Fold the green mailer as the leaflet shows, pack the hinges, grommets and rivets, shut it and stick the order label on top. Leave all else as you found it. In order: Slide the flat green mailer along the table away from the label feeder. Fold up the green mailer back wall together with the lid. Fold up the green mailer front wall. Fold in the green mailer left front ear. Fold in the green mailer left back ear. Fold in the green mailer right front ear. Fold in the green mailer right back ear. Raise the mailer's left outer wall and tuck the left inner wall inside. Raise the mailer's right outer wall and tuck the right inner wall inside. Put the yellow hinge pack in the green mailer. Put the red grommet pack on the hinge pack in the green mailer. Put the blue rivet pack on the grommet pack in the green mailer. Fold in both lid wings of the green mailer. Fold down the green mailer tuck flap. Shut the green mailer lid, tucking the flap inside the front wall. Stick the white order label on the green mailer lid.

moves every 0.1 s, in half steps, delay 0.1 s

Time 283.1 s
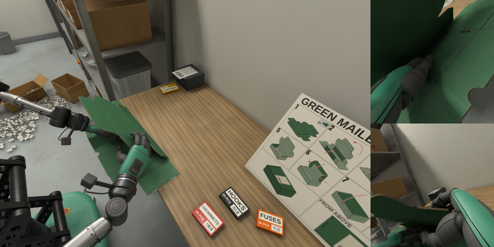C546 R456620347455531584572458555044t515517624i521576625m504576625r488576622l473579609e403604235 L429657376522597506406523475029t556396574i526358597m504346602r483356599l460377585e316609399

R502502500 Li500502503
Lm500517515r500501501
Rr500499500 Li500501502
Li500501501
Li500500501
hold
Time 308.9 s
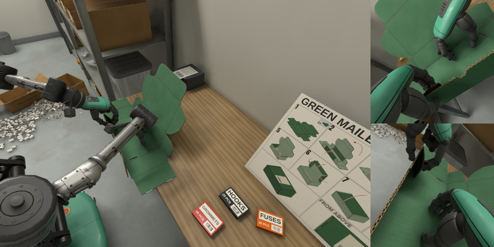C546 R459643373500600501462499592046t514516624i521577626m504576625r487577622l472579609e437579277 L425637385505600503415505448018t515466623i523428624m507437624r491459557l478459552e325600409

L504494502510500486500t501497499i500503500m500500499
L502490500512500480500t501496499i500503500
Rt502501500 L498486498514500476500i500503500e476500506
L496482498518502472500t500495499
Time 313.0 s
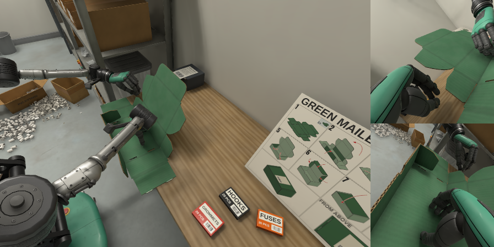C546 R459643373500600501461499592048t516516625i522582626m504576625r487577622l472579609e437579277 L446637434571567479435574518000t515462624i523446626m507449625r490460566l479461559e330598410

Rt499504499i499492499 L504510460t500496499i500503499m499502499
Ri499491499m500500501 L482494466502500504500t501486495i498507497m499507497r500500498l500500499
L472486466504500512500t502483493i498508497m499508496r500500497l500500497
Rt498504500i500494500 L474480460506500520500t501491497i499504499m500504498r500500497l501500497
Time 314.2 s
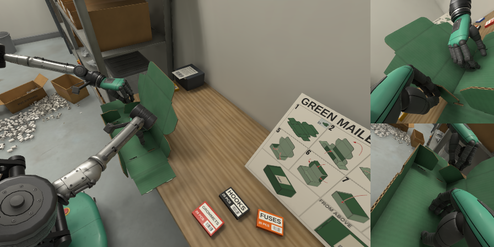C546 R459643373500600501462499592043t515518624i521577625m504576625r487577622l473579609e437579277 L442633411550586489416551518000t515458624i524450625m506450625r490459560l479460555e318579426

L510500484500492512500e518478508
L512502484500492512500e510510494
L512504486500490512500e504528486
L512502488502490512500
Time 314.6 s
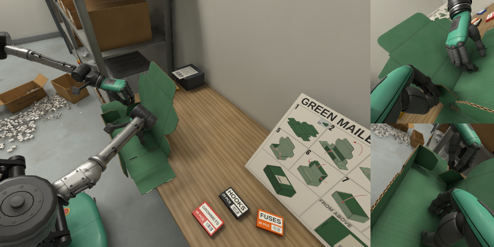C546 R459643373500600501462499592043t515518624i521576626m504575625r487577622l472579609e437579277 L443633408543590492411544514000t515458624i524450625m506450625r490459560l479459555e321577426

Rt499502500m500503501 L518502484502486514500r500499500
L528504480502480520500
Ri500494499 L534506480502474522500
L538508486500474522500
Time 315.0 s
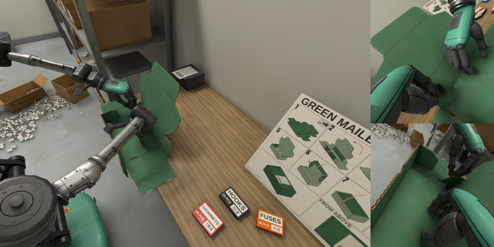C546 R459643373500600501462499592043t515518624i521577626m504576625r487577622l472579609e437579277 L445633404534594497406534505000t515458624i524450625m506450625r490459560l479459555e324584422

Rt499501500 L536512492500478520500
L536514498500480518500
L534514500500482516500
Rt499500500 L532514500498484516500
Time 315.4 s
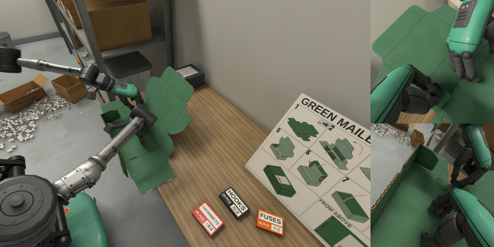C546 R459643373500600501462499592042t515519624i521575625m504576625r487577622l472579609e437579277 L452636402519598502403519487000t515458624i524449625m506450625r490458560l479459555e338587415

L524510500498488512500
Rt499499500i500496500m499503502
L504504502
hold
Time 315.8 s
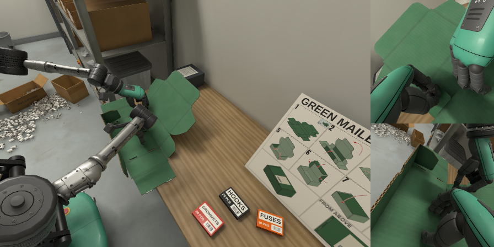C546 R459643373500600501462499592042t515519624i521575625m504576625r487577622l472579609e437579277 L456637402512599502403512480000t515458624i524449625m506450625r490458560l479459555e343587413

Rt500499501i500497500
L498494498t500499499i499500500m500499500r499500501
Rt500498501i500498500 L488476490t500509500i501491501m500489501r499500502l500500502
R504514488 L480462484t500520501i501482501m500479501r500502504l501502503
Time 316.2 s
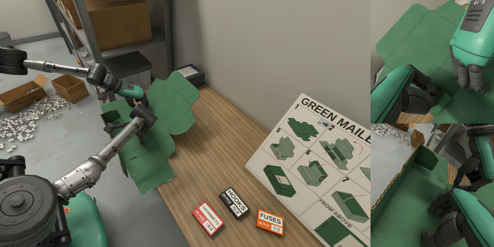C546 R459643373500600501461499592042t515519625i521575625m504576625r487577622l472579609e437579277 L455636402512599502403512480000t515459624i524449625m506449625r490459561l479459555e342587413

R508484482i500498500 L478458480t500521501i501479501m500483500l500501504
R514448474t500498500i500499500 L478464478500506502500i500482500m500486500r500501503l500501503
R518414466t500500499i500502500m501499499 L480474476500514504500i499489499r500500502
R514412456500508500500i500503500m501497498e517460442 L482486480502524504500i499497499
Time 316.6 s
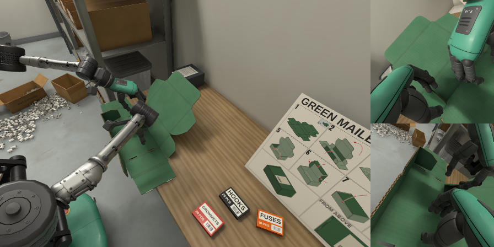C546 R461634368500600499461501592045t514517625i521574625m503579627r487577622l472579609e440575271 L450627397511599502402511485039t515480625i524425626m506427625r490460565l479461559e338585417

R507430448502520500500e511464424 L488498482502532504500m500498500
R499456448504530500500 L492506484500536506500
R495478452506536500500 L496510484500538506500
R492490456508538500500 L496512484500538506500
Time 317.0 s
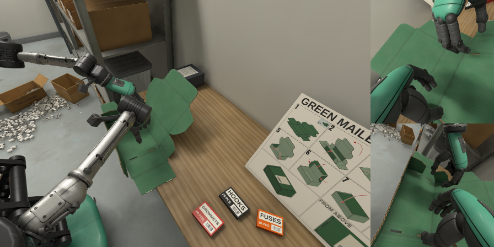C546 R461623357501600502480498598044t515517624i521576625m504577625r487577622l472579609e440569254 L447628393508600501401508510041t515481625i524425625m506426625r490460566l479461560e337582419

R490492460508536500500 L494512484500538506500
R488492460506536500500 L494510484500538506500
R488492460506536498500 L494510484502536506500
R488492460506536498500 L494512484502536506500
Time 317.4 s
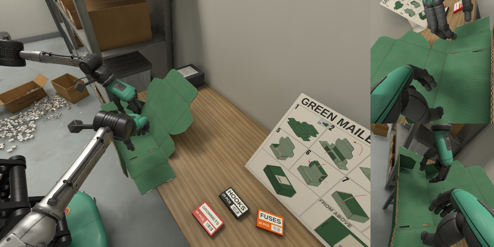C546 R459621350503600506504494600044t515517624i521576625m504577625r487577622l472579609e438567243 L446630390504600500406504534041t515481625i524425625m506425625r490460566l479461560e339581419

R488492460508536500500 L494514484502538506500e520492494
R488492460508538500500 L494516486500536506500
R488494460506538500500 L496518488500530506500
R488494462506536500500 L496522490500522504500
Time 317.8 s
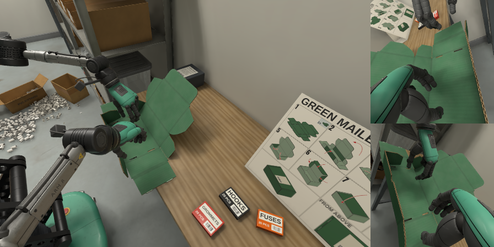C546 R457620341506599511530488595044t515517624i521576625m504577625r487577622l472579609e433564231 L445633387500600500418500557041t515481625i524425625m506425625r490460566l479461560e343580417

R490492464506532500500 L498526494502514502500
R490492468506528500500 L498528496500508502500
R492494474504524500500 L498530500500504500500
R496498484502516500500 L500532500
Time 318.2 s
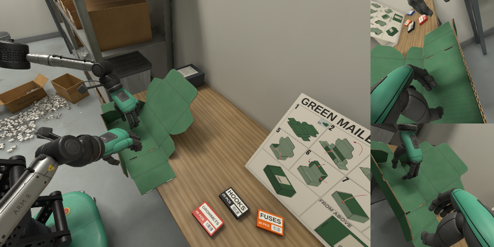C546 R455618334508599514550484585044t515517624i521576625m504577625r487577622l472579609e428561223 L444638386498600501424498565041t515481625i524425625m506425625r490460566l479461560e346582415

L500532500
R500500500 L500530500
R500500500500500500500 L500530500
L496530502
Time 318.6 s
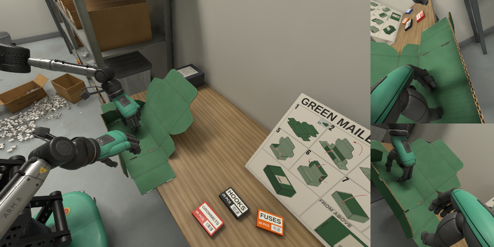C546 R455618333509599514554483582044t515517624i521576625m504577625r487577622l472579609e427560222 L445644385500600501424499565040t515482625i524427625m506427625r490460566l479461560e346584412

L496530502i500499501
Lt500499500m500498501
R504502504 Li500498501
Lm500497501
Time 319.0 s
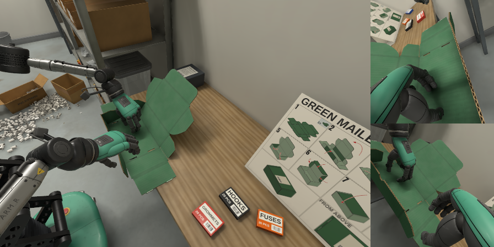C546 R454618332509599514555483582044t515517624i521576625m504577625r487577622l472579609e427560222 L445644385500600501424500565040t515483625i524428625m506427625r490460566l479461560e347584412

Lt500497499i500496501
Lm500496501
R504500502 Lt500497499
Lt500496500i500495502
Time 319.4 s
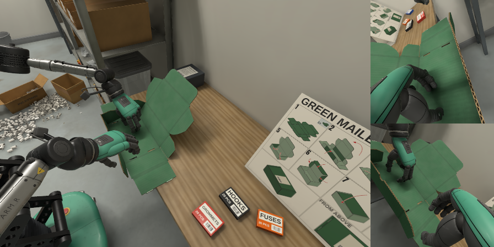C546 R454618332509599514554483582044t515517624i521576625m504577625r487577622l472579609e427560222 L445644385500600500424500565040t515482624i524427625m506427625r490460566l479461560e346584412

R504500502 Lm500496502
hold
Lt500496500i500494501m500496501
Lt500496500m500496501
Rt500497501i500505501m500502501r500499500 Li501493501
Rt500488502i501512502m500509502r501486494l501494500
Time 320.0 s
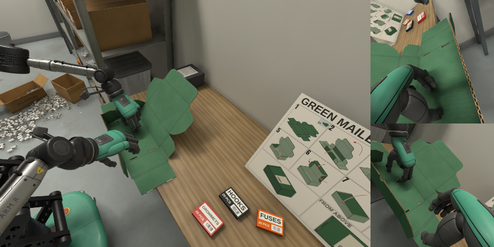C546 R454618332510599514554483582044t515517624i521576625m504577625r487577622l472579609e427560222 L445644385501600500424501565040t515481624i524427625m506425625r490460566l479461560e346585412

Rt500478501i502522501m501519502r502467475l504475492
Rt501477499i502521499m502525500r502466456l507460470
Rt501483497i502514497m502520498r503480454l505469456 Li500493501
Ri501508498r501495474l503487464
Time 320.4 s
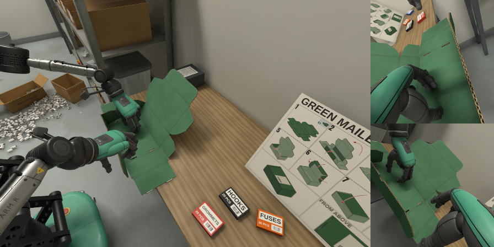C546 R454618332510599514554483582091t515494625i523600626m505599627r490541586l478544590e427560222 L445644385501600500424501565040t515481624i524427625m506425625r490460566l479461560e346584412

Rl501499482 Li500492501
Rr500500498l501500496
R504504500502500500500t500502500i500499500m500497500r500501496l500501496 Li501492501
R494516494508502494500t500507501i500492500m500491500
